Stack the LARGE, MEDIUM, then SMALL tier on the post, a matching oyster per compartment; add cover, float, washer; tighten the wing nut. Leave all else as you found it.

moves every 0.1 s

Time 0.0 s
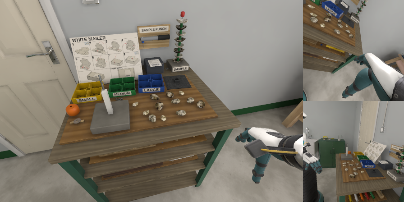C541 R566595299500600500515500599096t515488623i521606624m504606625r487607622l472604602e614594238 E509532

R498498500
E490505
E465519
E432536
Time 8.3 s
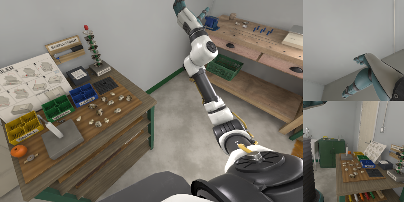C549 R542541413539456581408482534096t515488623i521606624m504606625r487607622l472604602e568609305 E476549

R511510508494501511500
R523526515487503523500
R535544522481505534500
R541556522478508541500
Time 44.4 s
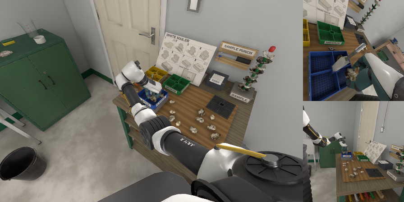C549 R502644384499600500600501509024t515517624i515568625m506545563r490542556l478542551e504605306 E476549

R495499499
hold
R500499498500500501500
hold
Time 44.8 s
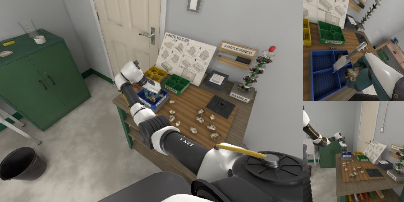C549 R502644385498600500600502509024t515517624i515568625m506545563r490542556l478542551e503605307 E476549

hold
R500498499
hold
R500499499
R499503500
R499508501
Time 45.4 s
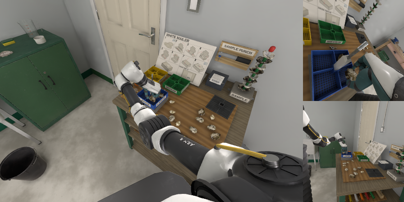C549 R502645385498600500600502509024t515517624i515568625m506545563r490542556l478542551e503604307 E476549

R498512501
R498514501
R499514500
R500514499
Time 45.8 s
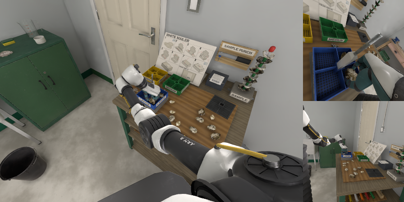C549 R501650386498600499600502509024t515517624i515568625m506545563r490542556l478542551e503604307 E476549

R500512498t502512498r500501500
R499510498
R499505499
hold
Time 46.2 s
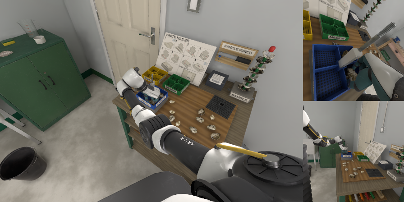C549 R501654386498600500600502509024t516517624i515568625m506545563r490543556l478542551e503604307 E476549

hold
hold
hold
Rt500509499i501491498
Rt500503500i500497500
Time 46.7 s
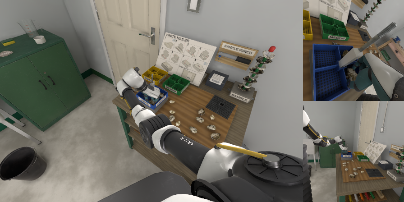C549 R501654386498600500600502509024t516517624i515568625m506545563r490543556l478542551e503604307 E476549

Rt500499500i500501500
Rt500498500i500502500
hold
hold
hold
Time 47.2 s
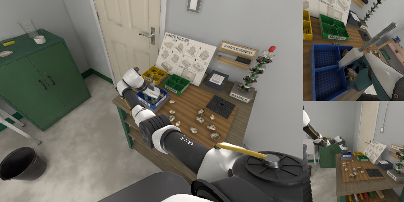C549 R501654386498600500600502509027t516516624i515571626m506545563r490543556l478542551e503604307 E476549

R499498498t499498500
R499495498
R499487498t499497500
R500479498
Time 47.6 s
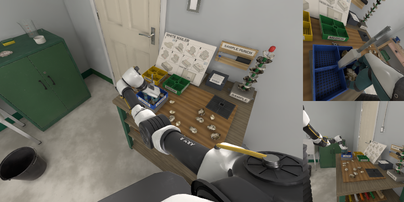C549 R501652385498600500600502509028t516514624i515570626m506545563r490543556l478542551e503604307 E476549

R500474497
R500476496t500503500i500504500m500499503r500499502l500499501
R500484497t500505500m500499506l500500503
R500492498i500503500m500498507r500498506l500499504
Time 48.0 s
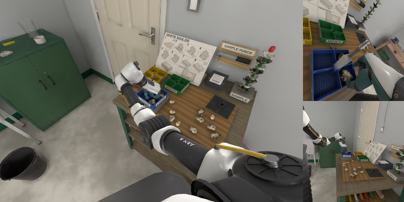C549 R501645385498600500600502509027t516517624i515574626m506544567r490542558l478542553e503604307 E476549

Rt499503500m500499507r500499504l501498506
Rt499502500m500500506r500497504
Rr500498503l500500503
Rr500499503l500500502
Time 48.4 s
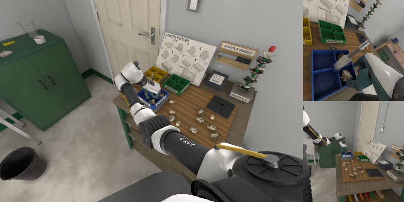C549 R501645385498600500600502509025t515519624i515574626m507544574r490539564l478540558e503604307 E476549

hold
hold
R513497504500491500500t500492500i500508500r500501501
R526496509499482500500r500501501l501499501
R536496512498472500500
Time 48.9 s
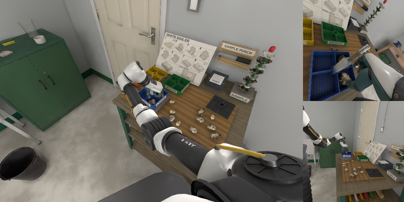C549 R506644387498600499598502519033t515514624i515580626m506544574r490540565l478539559e506607306 E476549

R538496511497467500500r500500501
R536496508497464500500
R534496506497464499500
R530497503497464499500
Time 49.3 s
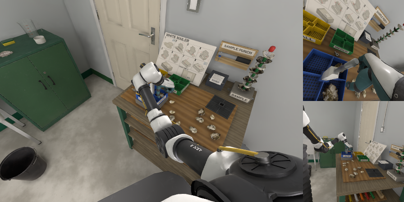C549 R518644390499600495584504555036t515511624i515582626m506544574r490540566l479539560e518616303 E476549

R529498501497464499500
R528498499497464498500
R527498497497464498500
R525499495498464498500
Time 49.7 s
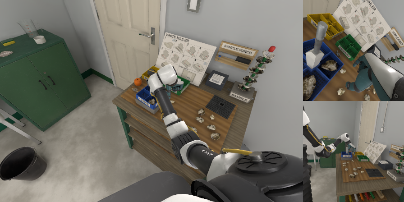C549 R529644391505599491550505587036t515511624i515582626m506544574r490540566l479539560e533621299 E476549

R524499493498464498500
R523499491498464497500
R522499489499464497500
R521500488499464497500
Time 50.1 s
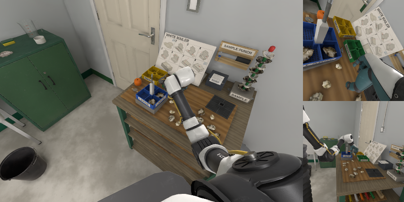C549 R540644388514599493499507600036t515511624i515582626m506544574r490540566l479539560e552622295 E476549

R520501486500464497500
R519501485500464497500
R519501484501464497500
R518501484501464498500
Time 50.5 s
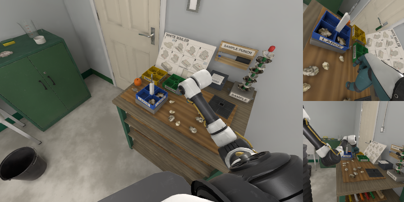C549 R548645384520598501453508588036t515511624i515582626m506544574r490540566l479539560e575617290 E476549

R517501483501465498500
R517502481502464498500
R516502480502464499500
R516502480502464500500
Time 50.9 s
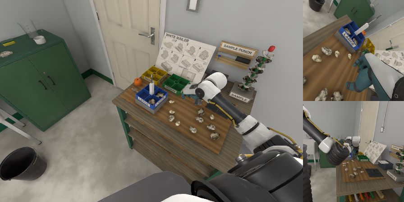C549 R554646377520597513418509557036t515511624i515582626m506544574r490540566l479539560e597601286 E476549

R516502480502464500500
R516502480503465500500
R515502480503465500500
R515502480503465501500
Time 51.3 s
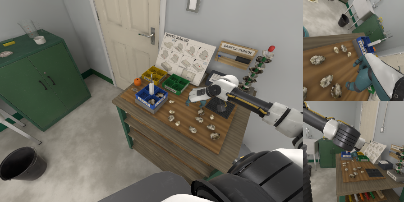C549 R560648370512596524401508514036t515511624i515582626m506544574r490540566l479539560e609579287 E476549

R515503479503465502500
R516503478503464502500
R516503478502464502500
R516502478502464503500
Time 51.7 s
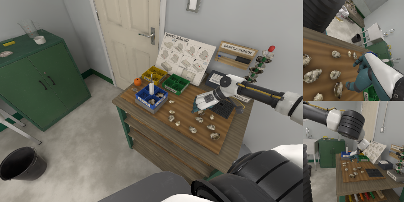C549 R565649362497595530406507468036t515511624i515582626m506544574r490540566l479539560e611569289 E476549

R517503477501464503500
R518503476501463503500
R518504475501464503500
R518504474501464503500
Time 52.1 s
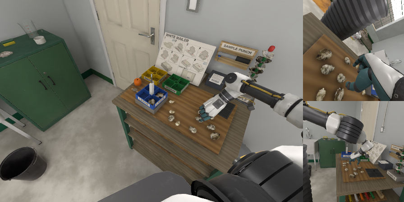C549 R571651354479594527431505428036t515511624i515582626m506544574r490540566l479539560e610574289 E476549

R519504473500464503500
R521505470499464503500
R522506468499465503500
R523506468499468502500
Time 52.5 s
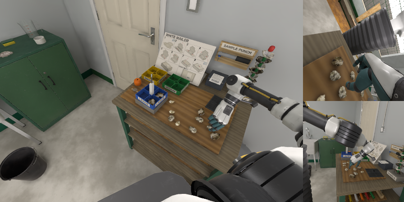C549 R578653343465593514470503404036t515511624i515582626m506544574r490540566l479539560e609578288 E476549

R520505471500473501500
R513502480500483501500
hold
hold
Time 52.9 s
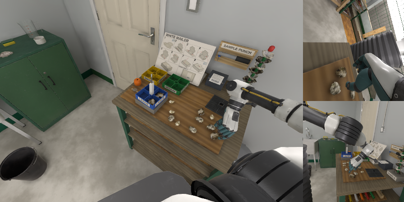C549 R584655335460592504496502400036t515511624i515582626m506544574r490540566l479539560e610575287 E476549

hold
hold
hold
hold
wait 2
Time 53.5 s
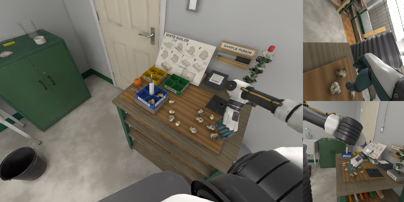C549 R584655335461592504495502400036t515511624i515582626m506544574r490540566l479539560e610575287 E476549

R497505498500498499500
R495512497500496499500
R495519496500495500500
R496520497500496500500
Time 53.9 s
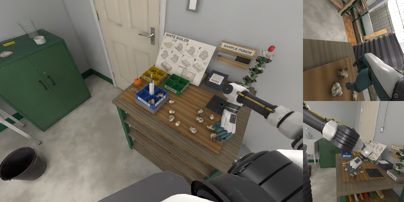C549 R583660334461592502500502400036t515511624i515582626m506544574r490540566l479539560e608583285 E476549

R498519498
R498514499
R499507499
hold
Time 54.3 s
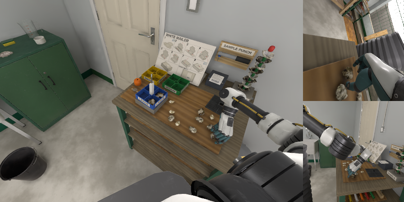C549 R582665333461592501501502400036t515511624i515582626m506544574r490540566l479539560e604591284 E476549

hold
hold
Rt500506500i500495500
hold
R499499500i500495500
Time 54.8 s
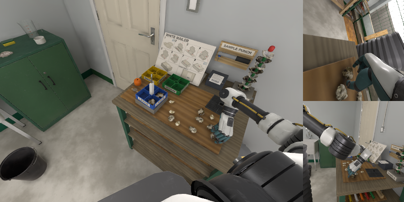C549 R583665333461592501501502400030t515516624i515578626m506544574r490540566l479539560e604591284 E476549

Rt500504500i500494500
Rt500504500
Ri500494500
Rt500504500i500494500
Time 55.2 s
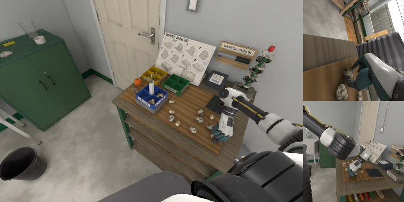C549 R583665333461592501501502400023t515520624i515572626m507544574r490540566l479539560e604591284 E476549

Rt500504500i500494500
Rt500502499i500497499
Rt501506499i501494498m500500499r500500498l500501498
Rt501508499i501492498m500500497r500500497l501500497
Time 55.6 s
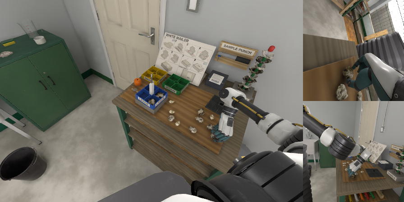C549 R583665333461592501501502400022t515520624i515570625m507544573r490540565l479539559e604591284 E476549

Rt501509498i501491498
Rt500509498m500500497r500500497l501500497
Rt500509498m500500497r500500497
Ri501491498m500500497l500500497
Rt500509499m500500497r500500497l500500498
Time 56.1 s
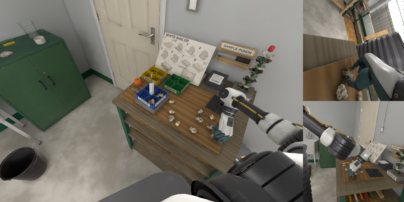C549 R583665333461592501501502400021t515521624i515570625m507544569r490540561l479539555e604591284 E476549

R497491500t500510499i501490498m500500497l500500498
R495479501500501500500m500500497r500501497l500501498
R486468506500505500500m500500497l500501498
R471464512501512500500m500500497
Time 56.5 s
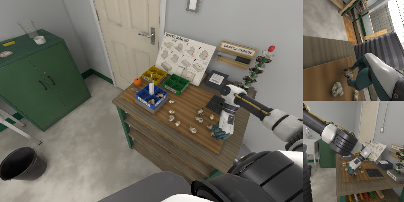C549 R582661334461592502500502400021t515521624i515570625m507544566r491540558l479540553e607585285 E476549

R456464519502520500500t501511498i502489498m500501498r499501499l500501499
R447465523503526499500i502488498
R443467525503531499500m500501499r499501499l500501499
R443469525504534499500r500501499l500501499
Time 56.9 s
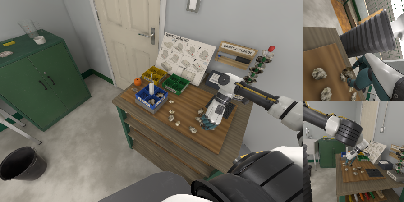C549 R563647343466592517469506405021t515521624i516569626m507545563r490541557l478541551e609575289 E476549

R445471524505536499500
R447473524505536498500
R450475524504535497500
R451477524503535498500
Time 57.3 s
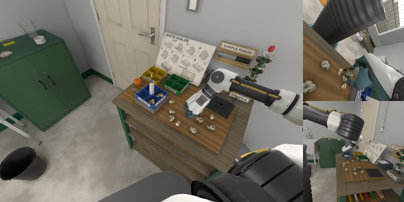C549 R544637353481592535430512429021t515521624i516569626m507545562r490542556l478542551e609573290 E476549

R454479523503534498500
R457480523503532498500
R460481522503531498500
R461482522502530499500
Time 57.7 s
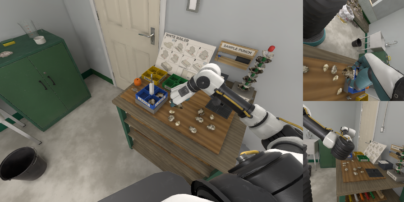C549 R529629361500591541408516464021t515521624i516569626m507545562r490542556l478542551e595599291 E476549

R462483521501530499500
R463483522501530499500
R462483522501531499500
R461482523501532500500
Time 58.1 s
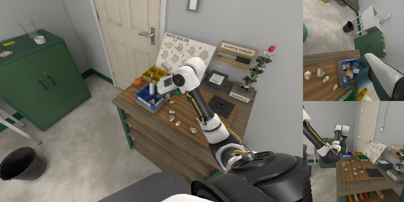C549 R517623370516591539401516503021t515521624i516569626m507545562r490542556l478542551e560620295 E476549

R458481524500534501500
R457480525500536501500
R455479526501536501500
R454479527502536501500
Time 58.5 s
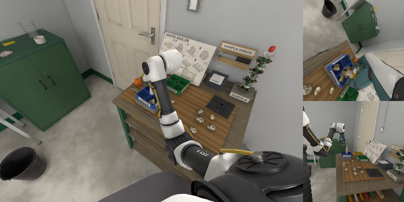C549 R502617379529592528412514546021t515521624i516569626m507545562r490542556l478542551e521619299 E476549

R453478528503536502500
R455483529504535502500
R458493529504533501500
R467511528504530501500
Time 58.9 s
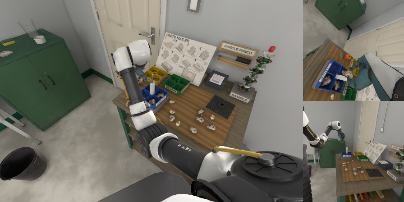C549 R488611388535592517437510577021t515521624i516569626m507545562r490542556l478542551e499607302 E476549

R482532523505530501500
R499551517505530501500
R512562510505528500500
R518562505504524500500
